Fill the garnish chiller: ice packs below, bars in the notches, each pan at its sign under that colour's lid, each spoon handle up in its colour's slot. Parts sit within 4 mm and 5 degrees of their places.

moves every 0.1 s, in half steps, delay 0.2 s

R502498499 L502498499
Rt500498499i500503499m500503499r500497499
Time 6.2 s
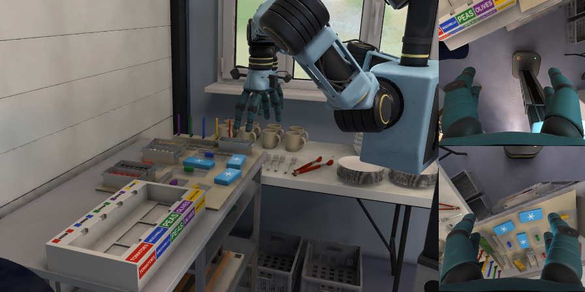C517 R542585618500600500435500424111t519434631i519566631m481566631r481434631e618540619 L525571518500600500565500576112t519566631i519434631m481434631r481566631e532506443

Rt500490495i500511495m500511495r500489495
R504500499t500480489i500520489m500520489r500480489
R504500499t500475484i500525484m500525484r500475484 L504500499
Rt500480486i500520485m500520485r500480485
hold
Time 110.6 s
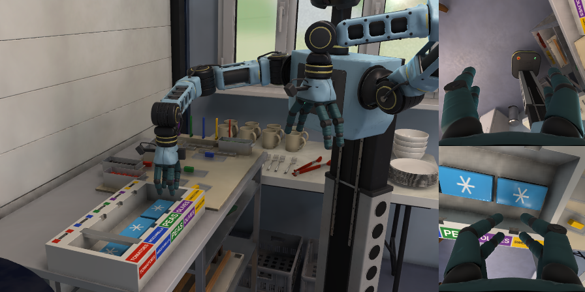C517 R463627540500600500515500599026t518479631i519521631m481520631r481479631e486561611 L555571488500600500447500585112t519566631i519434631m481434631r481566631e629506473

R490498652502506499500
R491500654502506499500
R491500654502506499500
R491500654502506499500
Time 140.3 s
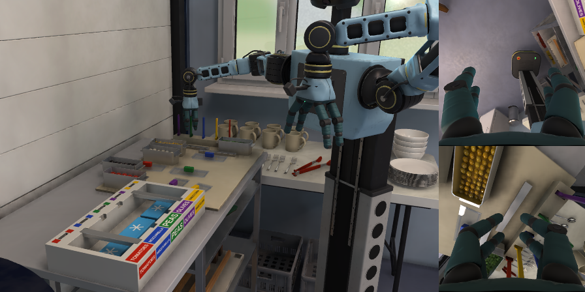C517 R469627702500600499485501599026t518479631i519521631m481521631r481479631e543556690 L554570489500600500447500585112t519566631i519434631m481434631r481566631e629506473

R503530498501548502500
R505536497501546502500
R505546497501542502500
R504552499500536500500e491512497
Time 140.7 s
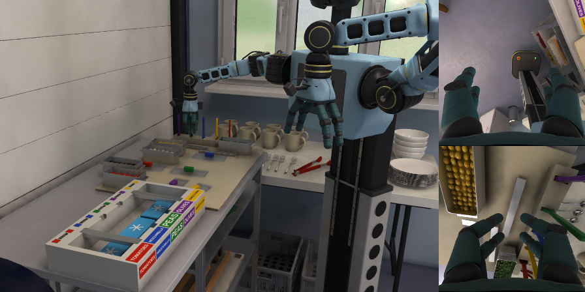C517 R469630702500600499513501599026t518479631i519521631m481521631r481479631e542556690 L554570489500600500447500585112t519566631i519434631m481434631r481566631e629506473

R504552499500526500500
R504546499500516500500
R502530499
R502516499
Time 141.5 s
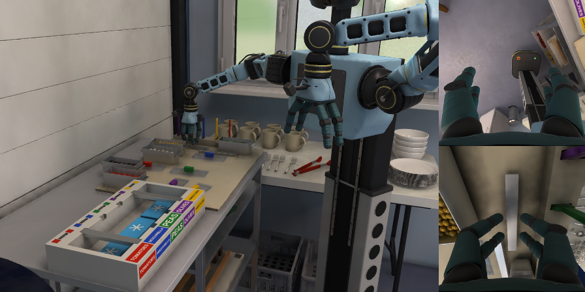C517 R469643702500600500536500593026t518479631i519521631m481521631r481479631e539558689 L554570489500600500447500585112t519566631i519434631m481434631r481566631e629506473

hold
R504500499
R503502498
R503512498
R502522499
R502530499
R502530499
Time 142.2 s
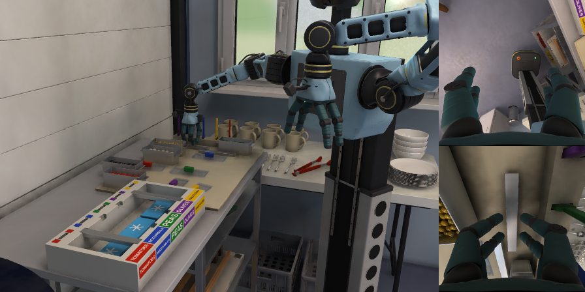C517 R469643702500600500536500593026t518479631i519521631m481521631r481479631e539559689 L554570489500600500447500585112t519566631i519434631m481434631r481566631e629506473

R502522499
R503514501
hold
hold
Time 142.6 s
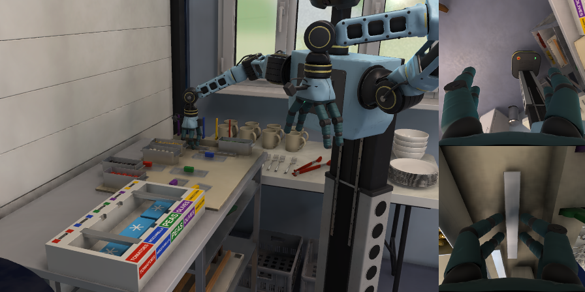C517 R469648702500600500536500593026t518479631i519521631m481521631r481479631e537559689 L554570489500600500447500585112t519566631i519434631m481434631r481566631e629506473

hold
hold
Rt500505500i500496500m500495500r500505500
hold
Rt500505500i500496500
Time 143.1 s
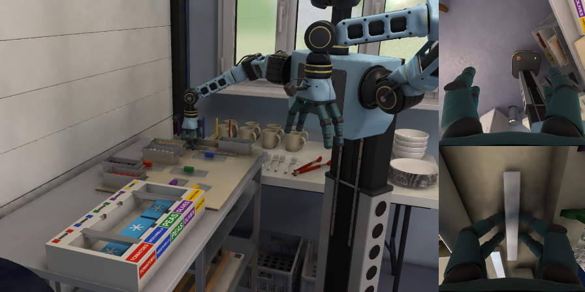C517 R469649702500600500536500593026t519479631i519521631m481521631r481479631e536559689 L554570489500600500447500585112t519566631i519434631m481434631r481566631e629506473

Rt500505499i500492498m500492498r500508498
Rt500514494i500478491m500478491r500522491
Rt500522489i500468482m500468482r500532482
R502492499t500519490i500471484m500471484r500529484
R503474498t500517492i500473486m500473486r500527486
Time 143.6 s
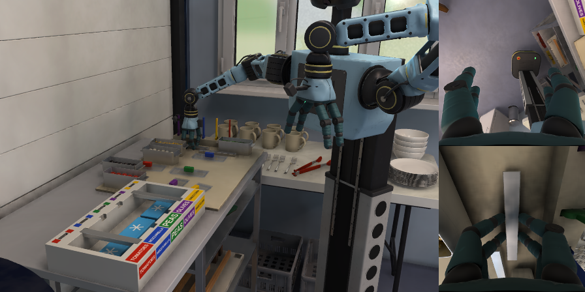C517 R469649702500600500536500593017t519483631i519517631m481517631r481483631e536559689 L554571489500600500447500585112t519566631i519434631m481434631r481566631e629506473

R503444498r500526486e523496506
R504414499t500517492i500472485m500472485r500528485e536492508
R504396499t500518492i500471484m500471484r500529484e536490508
R504392499
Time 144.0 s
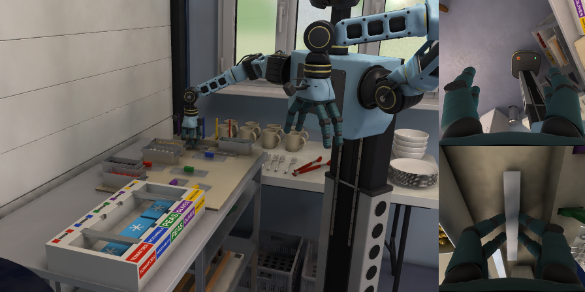C517 R469646702500600500536500593015t519485630i519516630m481516630r481484630e538559689 L554570489500600500447500585112t519566631i519434631m481434631r481566631e629506473

R503402501
R502420499
R503444501
R502466499
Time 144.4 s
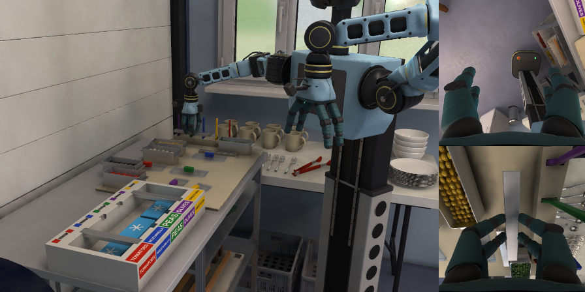C517 R470630702499600500536500593015t519485630i519516630m481516630r481484630e543557690 L554570489500600500447500585112t519566631i519434631m481434631r481566631e629506473

hold
hold
hold
hold
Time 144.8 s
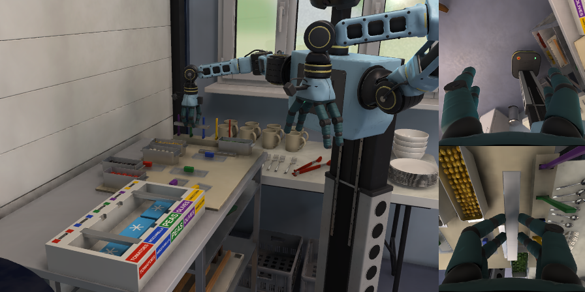C517 R469623702500600500536500593015t519485630i519516630m481516630r481484630e544555691 L554570489500600500447500585112t519566631i519434631m481434631r481566631e629506473

hold
B504505495
B512514485
B521524474
B528533466
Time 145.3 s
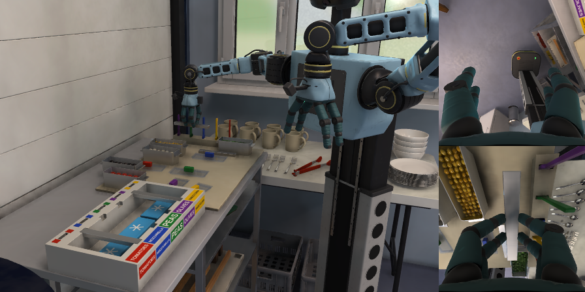C517 R470623702500600499536501593015t519485630i519516630m481516630r481484630e545555690 L554570489500600500448500585112t519566631i519434631m481434631r481566631e628506472

B534540459
B539544453
B542546449
B542547449
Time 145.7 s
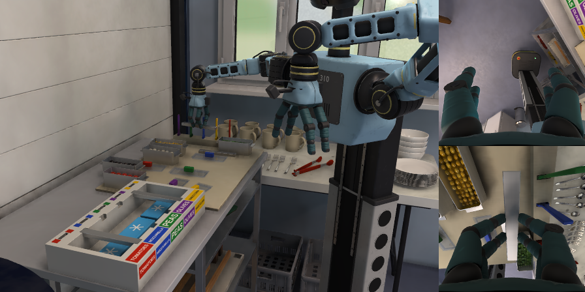C517 R480623696500600500545500589015t519485630i519516630m481516630r481484630e553555678 L543570476500600500456500590112t519566631i519434631m481434631r481566631e615507452

B541546450
B538542454
B532537460
B525530469
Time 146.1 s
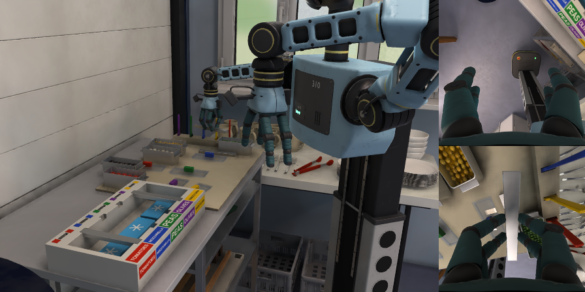C517 R493623687500600500558500581015t519485630i519516630m481516630r481484630e562555657 L521571459500600500470500595112t519566631i519434631m481434631r481566631e589506425

B518521478
B510511488
hold
hold
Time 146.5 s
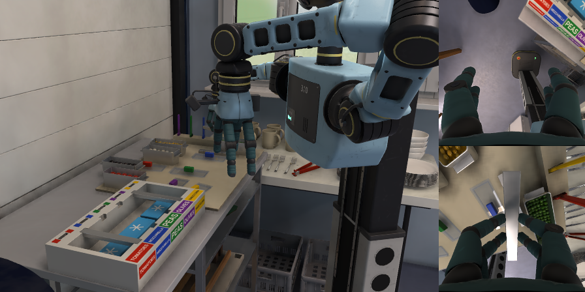C517 R500622678500600500566500575015t519485630i519516630m481516630r481484630e567555643 L506571449500600500480500598112t519566631i519434631m481434631r481566631e571506409

hold
hold
hold
hold
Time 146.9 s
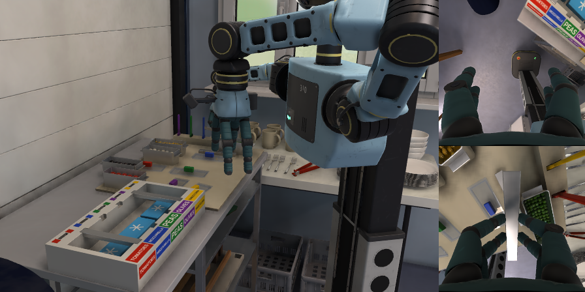C517 R501623680500600500567501575015t519485630i519516630m481516630r481484630e567555642 L506570451500600500480500598112t519566631i519434631m481434631r481566631e570506409

hold
hold
hold
hold
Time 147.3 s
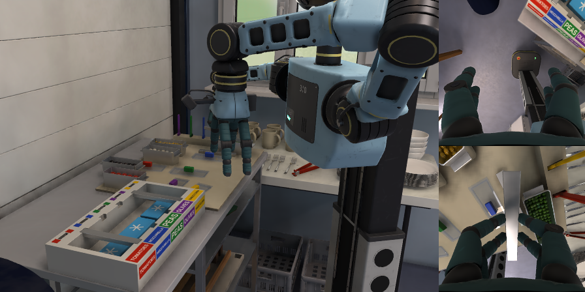C517 R501623679500600500567500575015t519485630i519516630m481516630r481484630e567555642 L505571450500600500480500598112t519566631i519434631m481434631r481566631e569506409

hold
hold
R495488477
R488480456500498500500
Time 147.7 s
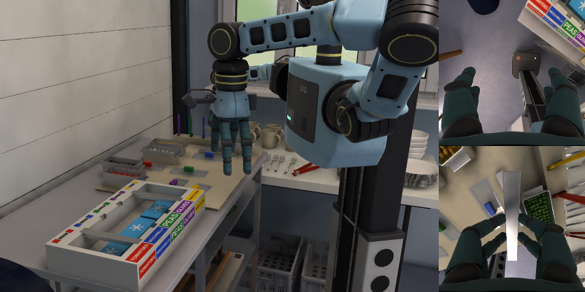C517 R501623679500600500567500575015t519485630i519516630m481516630r481484630e567555642 L506570450500600500480500598112t519566631i519434631m481434631r481566631e569506409

R475480418500494500500t500517493
R466486389500492500500e506498498
R456494366500490500500e500502500
R452498357500490500500
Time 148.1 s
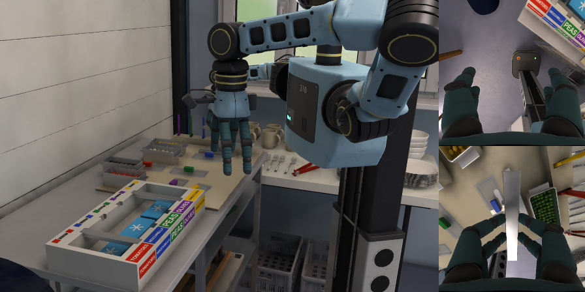C517 R499621674500600500566500575015t519485630i519516630m481516630r481484630e568554642 L506570450500600500480500598112t519566631i519434631m481434631r481566631e569506409

R451502355500490500500
R451504353498492501500
R451504353498492501500e453500509
R453502351498490501500e439502509
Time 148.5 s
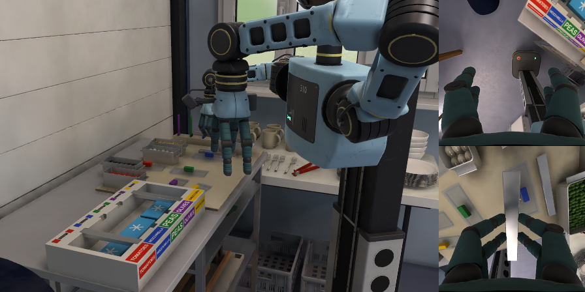C517 R491621653500600501562499579015t519484630i519516630m481516630r481484630e567554642 L506570450500600500480500598112t519566631i519434631m481434631r481566631e569506409

R453502351498490501500e423502507
R452502350498490501500e412500505
R450502351498490501500t500517493r500528484e400500501
R451502353498490501500
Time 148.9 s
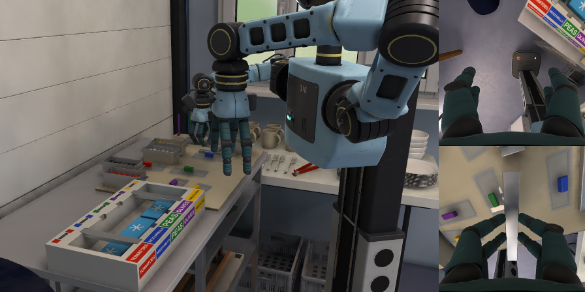C517 R483622630500600501558499582015t519484630i519516630m481516630r481484630e558554644 L505570450500600500480500598112t519566631i519434631m481434631r481566631e569506409

R453502354497490499500
R454504353497490499500
R453504351498490501500
R453502351498490501500
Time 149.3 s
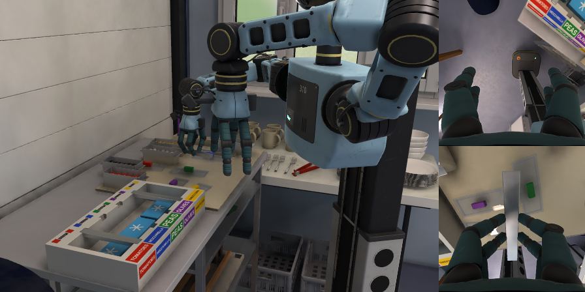C517 R475622607500600501553499585015t519484630i519516630m481516630r481484630e541554643 L505570450500600500480500598112t519566631i519434631m481434631r481566631e569506409

R451502353498490501500
R451502353498490501500e368494426
R451502353498490501500
R451502353498492501500
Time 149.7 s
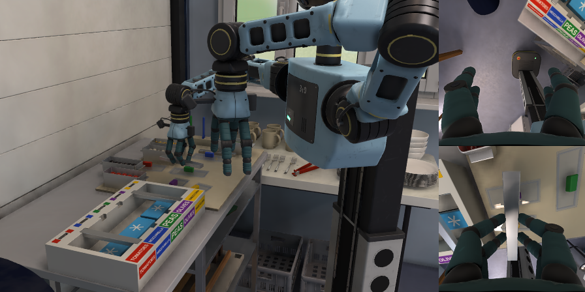C517 R467623584500600501549499587015t519484630i519516630m481516630r481484630e520554637 L505570450500600500480500598112t519566631i519434631m481434631r481566631e569506409

R451502353498492501500
R451502353498490501500
R451502353498490501500
R451502353498490501500
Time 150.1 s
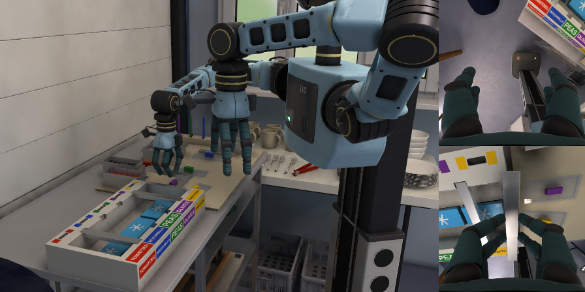C517 R459624561501600501544499590015t519484630i519516630m481516630r481484630e501553623 L505571450500600500480500598112t519566631i519434631m481434631r481566631e570506409

R451502353499490503500
R453504354499490503500
R454508356499492503500
R454512360498492501500
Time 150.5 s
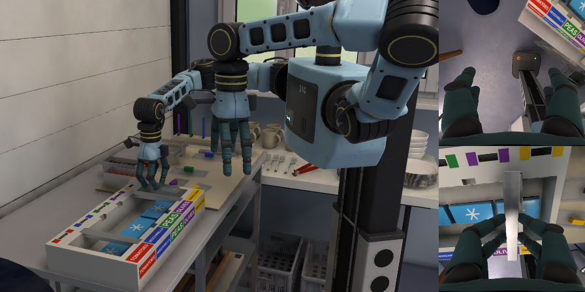C517 R451625538501600501539499592015t519484630i519516630m481516630r481484630e488555603 L505571450500600500480500598112t519566631i519434631m481434631r481566631e570506409

R458516374497492502500
R464520394497492502500
R476526423
R483528449
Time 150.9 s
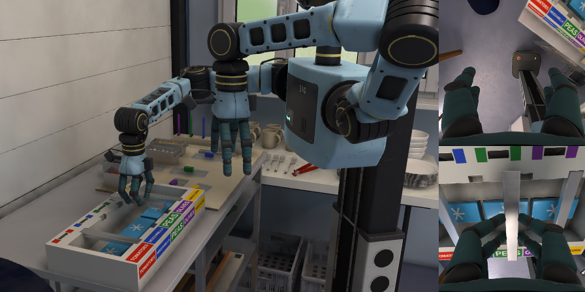C517 R444627516501600501535499594015t519484630i519516630m481516630r481484630e483558580 L505571449500600500480500598112t519566631i519434631m481434631r481566631e570506409

R490522473499498503500
hold
R499504498
hold
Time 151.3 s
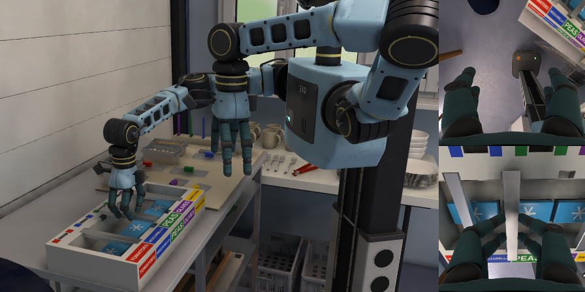C517 R440631505501600500533499595015t518484630i519516630m481516630r481484630e483561567 L506571449500600500480500598112t519566631i519434631m481434631r481566631e570506409

hold
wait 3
R502498503
R502498506
hold
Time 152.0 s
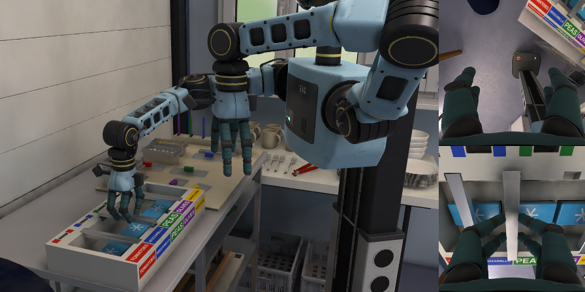C517 R440632504500600500532500595015t518484630i519516630m481516630r481484630e483561566 L506571449500600500480500598112t519566631i519434631m481434631r481566631e570506408

R502498506
hold
hold
hold
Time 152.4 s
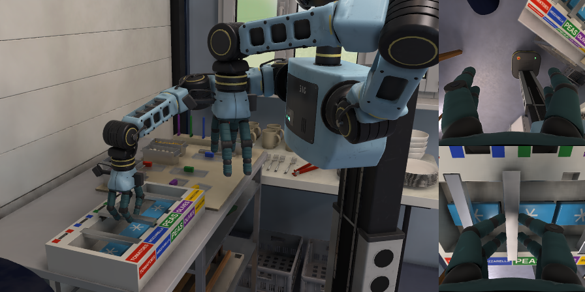C517 R440632505500600500532500595015t519484630i519516630m481516630r481484630e483561566 L506571449500600500480500598112t519566631i519434631m481434631r481566631e570506408

hold
R504500502t500516494r500528485
hold
R503502501
R501508502
R501514502
R504518502i500473485m500472485r500527486
R504518502
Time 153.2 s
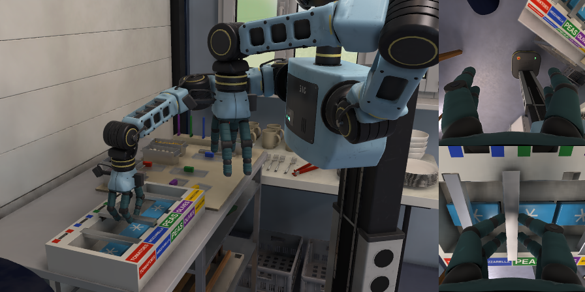C517 R440632505500600500532500595015t518484630i519516630m481516630r481484630e483561566 L506571449500600500480500598112t519566631i519434631m481434631r481566631e570506408

R502514503
R501508502
hold
hold
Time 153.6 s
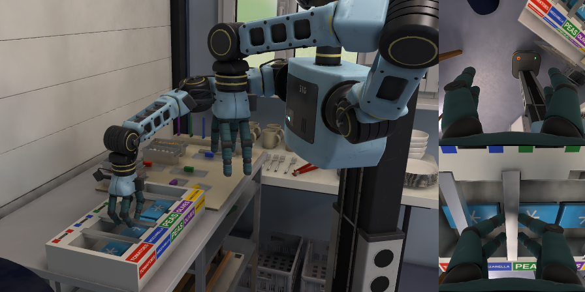C517 R440635505500600500532500595015t518484630i519516630m481516630r481484630e484563566 L506571449500600500480500598112t519566631i519434631m481434631r481566631e570506408

hold
Rt500512496i500479490m500479490r500521490
R502498503t500504498i500493497m500492497r500507497
Rt500499500i500501500m500501500r500499500
R502494503t500497500i500503500m500503500r500497500
R503474505m500503500
R507454514t500498500
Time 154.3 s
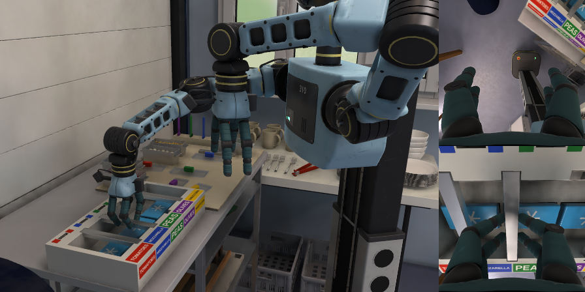C517 R440636505500600500532500595018t518483630i519517630m481517631r481483630e484563565 L506571449500600500480500598112t519566631i519434631m481434631r481566631e570506408

R514450551
R524460592t500499500i500501500m500501500r500498500e495466609
R533478627t500499500i500502500m500502500
R537490645i500502501
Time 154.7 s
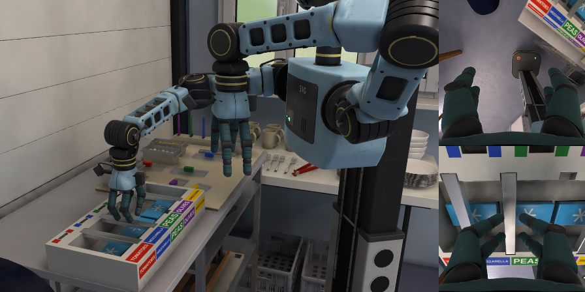C517 R440631507500600500532500595022t518480630i519519630m481520631r481481630e483560569 L506571449500600500480500598112t519566631i519434631m481434631r481566631e570506408

R539498651499498498500t500499501i500502501
R540500653
R542502652r500499500
R542502652
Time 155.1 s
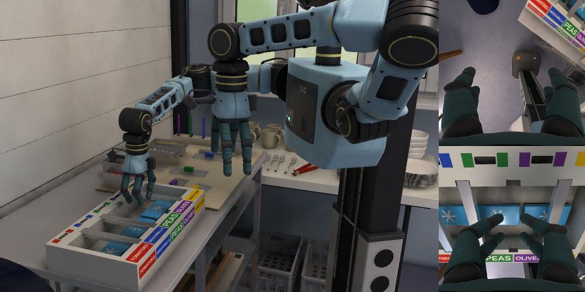C517 R445628527499600500532501595025t518479631i519521631m481521631r481479631e484556592 L506571450500600500480500598112t519566631i519434631m481434631r481566631e570506408

R541502650
R541502650
R541502650
R539502651502498499500
